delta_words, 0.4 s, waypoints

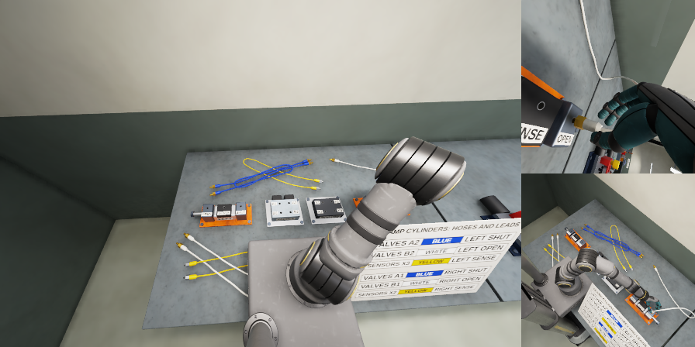R 579 585 340, 63 70 -32, 45 0 89, 19, tips 13 24 105, 20 55 105, 5 55 105. Base. Camera 1543, 0 81 59, 100 0 0

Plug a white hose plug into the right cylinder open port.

R left 1 tipnear 9 cw 10 tipright 12t500500500i501499499m499500500 B500500500
